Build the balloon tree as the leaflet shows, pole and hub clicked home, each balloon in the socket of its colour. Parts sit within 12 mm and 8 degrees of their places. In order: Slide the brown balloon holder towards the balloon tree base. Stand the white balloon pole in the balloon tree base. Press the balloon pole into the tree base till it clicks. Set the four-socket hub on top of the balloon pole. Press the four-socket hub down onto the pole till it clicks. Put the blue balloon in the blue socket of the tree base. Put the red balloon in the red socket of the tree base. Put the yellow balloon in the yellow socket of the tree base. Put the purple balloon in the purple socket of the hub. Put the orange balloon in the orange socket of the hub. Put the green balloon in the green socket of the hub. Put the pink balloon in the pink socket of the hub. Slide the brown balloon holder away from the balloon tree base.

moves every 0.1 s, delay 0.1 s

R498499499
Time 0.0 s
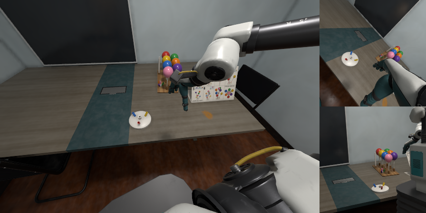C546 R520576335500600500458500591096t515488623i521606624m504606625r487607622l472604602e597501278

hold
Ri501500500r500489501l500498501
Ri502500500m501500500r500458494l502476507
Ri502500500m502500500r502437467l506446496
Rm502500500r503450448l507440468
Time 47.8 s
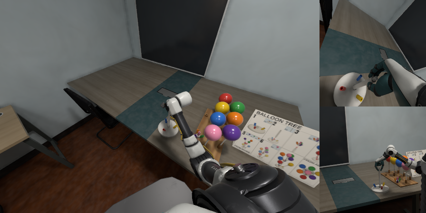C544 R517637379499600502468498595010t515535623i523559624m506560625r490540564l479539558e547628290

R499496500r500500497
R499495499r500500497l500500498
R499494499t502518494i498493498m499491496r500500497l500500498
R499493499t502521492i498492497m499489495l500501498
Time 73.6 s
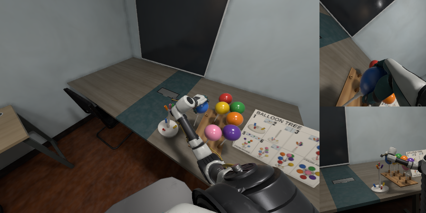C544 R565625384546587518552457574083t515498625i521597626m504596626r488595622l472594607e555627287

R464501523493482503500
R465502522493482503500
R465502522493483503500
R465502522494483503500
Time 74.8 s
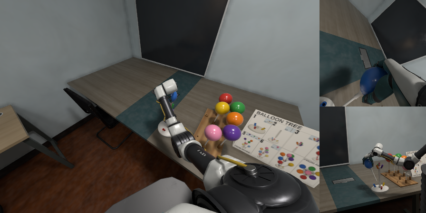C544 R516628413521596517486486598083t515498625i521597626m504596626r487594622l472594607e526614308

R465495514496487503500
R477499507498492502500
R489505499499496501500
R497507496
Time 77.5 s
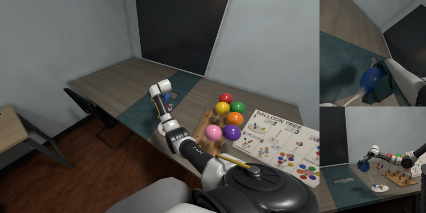C544 R504634414518597515468491594083t515499625i521597626m504596626r488594622l472593607e520610310

R500505494
R500504494
R500502495
R500500497
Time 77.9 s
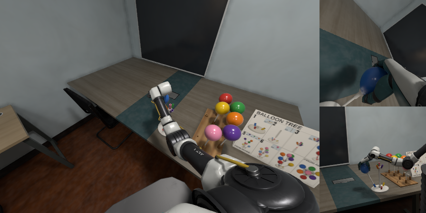C544 R504637413518597515468491594083t515499625i521597626m504596626r488594622l472593607e521612309

hold
R499498499
hold
Rt500507501i500497501m500498500r500498500
R500500497t500520501i500490502m500495500r500497500
R500503496t501534498i500482502m500491500r500495501
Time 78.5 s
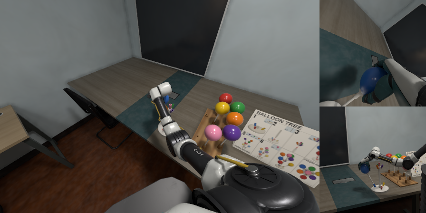C544 R504637413518597515468491594081t515499625i521596626m504595626r487594622l472593607e521613308

R501505495t502543495i499478501m500488500r501493501
R501504496t501532498i499486501m500491500r501494500l500499501
R500502497t500509501i499497501m500498500r500498500l500500501
Rt500497500i500504500m500503500r500502500l500501500
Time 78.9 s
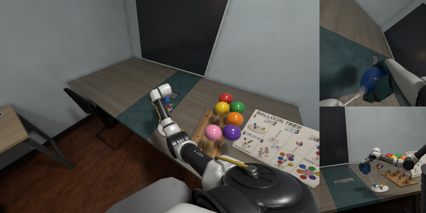C544 R504639411518597515468492594074t514503625i522591627m504593626r487593622l472593608e521614307

Rt500495500i500506500m500505500r500504500l500503499
Rt501494500i500506499m500507500r500506500l500506497
Rt501492499i499507498m500507499r500508500l500511494
Ri499504499l500508496
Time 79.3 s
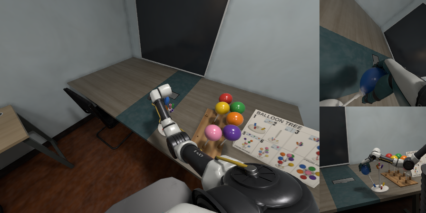C544 R504640411518597515468491594088t515496625i522598626m504599626r487598622l473596607e521614307

hold
R500497499t500495499i500504499m500504500r500505500l499505497
R499493498l499502499
R498487497
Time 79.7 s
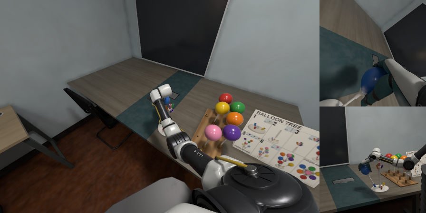C544 R504639411518597515468491594096t515490624i521604625m504604625r487606622l472603603e521614307

R496479496l500501499
R496474495
R502472496
R511474499501502499500
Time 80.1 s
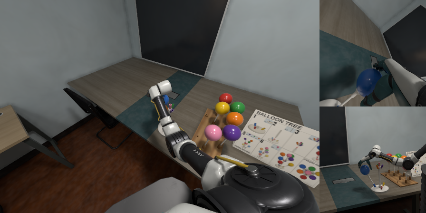C544 R503631410518597515468491594096t515488623i521605624m504606625r487607622l473602604e520613307

R526476503502504499500
R538478505503505499500
R548481507503505498500
R551483507503506498500
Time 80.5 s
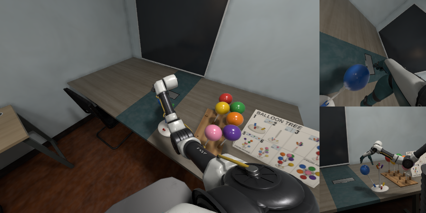C544 R515622412520596517473488595096t515488623i521605624m504606625r487607622l473601604e526612310

R551485507504506499500
R551487506504506499500
R552489504504507499500
R553490503504507499500
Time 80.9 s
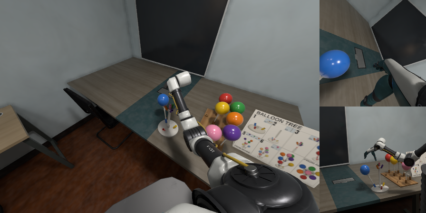C544 R537617416523595520481484597096t515488623i521605624m504606625r487607622l473601604e540611313

R553492502505507499500
R553492502505507500500
R553493501505507501500
R554493501505507502500
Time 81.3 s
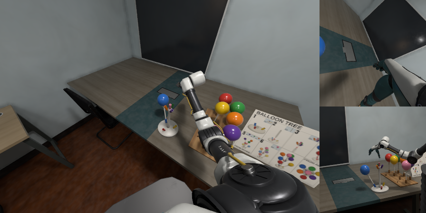C544 R559614417526594524491478597096t515488623i521605624m504606625r487607622l473601604e557609311

R554493503504506502500
R554492505503505503500
R553492505503505504500
R553493504503504504500
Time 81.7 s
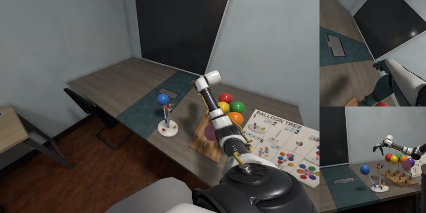C544 R581612420524593526499473596096t515488623i521605624m504606625r487607622l473601604e573603309

R554494502503504505500
R555496499504503506500
R553502492504503507500
R551508486503503507500
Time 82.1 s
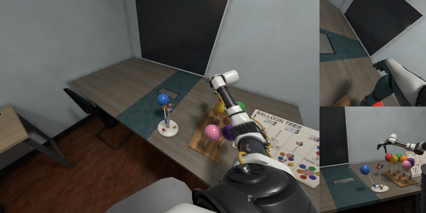C544 R603611421518594530507469595096t515488623i521605624m504606625r487607622l473601604e586594306

R547512480503503507500
R540514478503503507500
R532514478502502506500
R523513482502501505500
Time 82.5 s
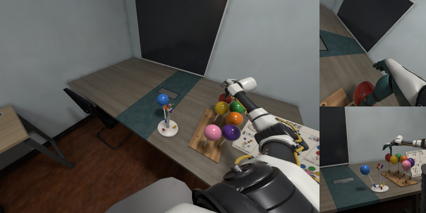C544 R621617414509594533514466593096t515488623i521605624m504606625r487607622l473601604e600585296

R514511488501501504500
R507510493
R502507497
R499505499
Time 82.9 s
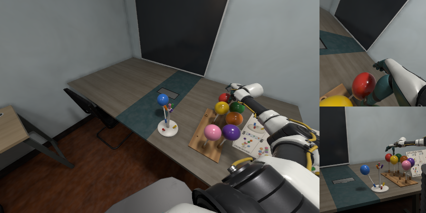C544 R627623410505594534517466593096t515488623i521605624m504606625r487607622l473601604e606579292

hold
hold
R499498497
hold
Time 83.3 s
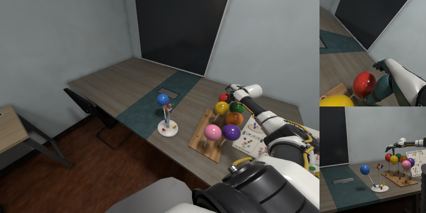C544 R627624411505594534516466593096t515488623i521605624m504606625r487607622l473601604e605581292

hold
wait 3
R497497497
hold
hold
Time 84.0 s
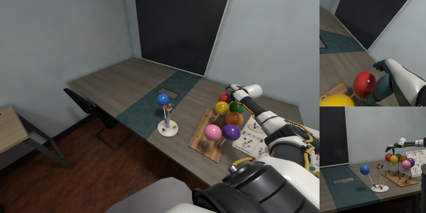C544 R627624410505594534516466593096t515488623i521605624m504606625r487607622l473601604e605581292

hold
R499502499
R499507501
R499515504
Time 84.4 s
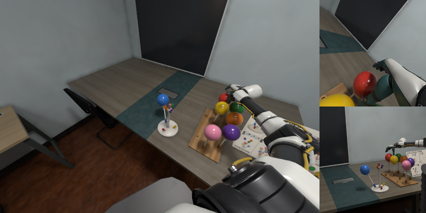C544 R627625411505594534516466593096t515488623i521605624m504606625r487607622l473601604e605582292

R499521507500501499500
R499524508
R499522507t500509501i500495501m500494500r500494500l499495503
R499516504i500489501m500489500r500488500
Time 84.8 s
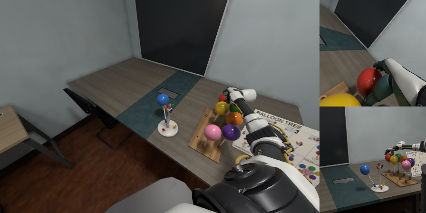C544 R628634414506594533517466593096t515489623i521605624m504606625r487607622l473601604e596590298

R499509502500500500500t500508501m500495500
R499504499t500501500i500504499m500495500r500497499
Rt500505501i500505500m500499500r500498500
Rt500509501i500499501m500498500
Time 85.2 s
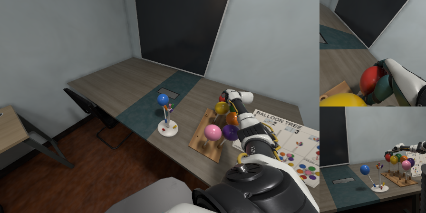C544 R628638416506594533517466593089t515496624i521601625m504597625r487596622l472595607e591593303

Rt500513501i499489502
Rm500498500
Rt501512501m500496500r500498500l500499500
Rt501510501i500497500
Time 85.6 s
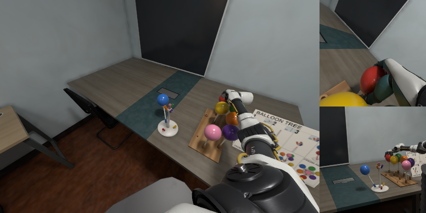C544 R628639415506594533517466593083t515499624i521596626m504597625r487595622l472595607e591593303

R498492499t501508501i500499500m500498500
R498485499t500507501
R498476498t500505500
R498471497
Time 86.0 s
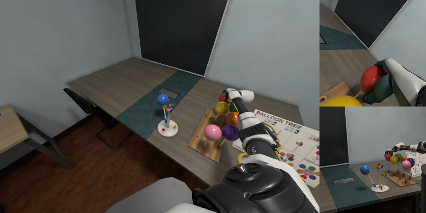C544 R628635416506594533517467593082t515500625i521596626m504596625r487593622l473591609e591592302

R496467498t500504500i500499500
R491466499500498499500t500503501m500499500
R478467501500495499500i501500500
R465469502500492498500t499505500i500498500m500497500r500498500l500502499
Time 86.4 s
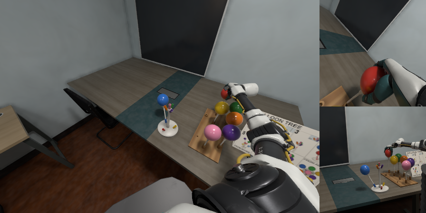C544 R626623416506594533515466593082t515500624i521596626m504596625r487593622l473591609e596588300

R455473503500490498500
R449475503500488497500
R447478502499487497500
R445479501499487497500t500504501i500501500m500498500r501500500l499503499
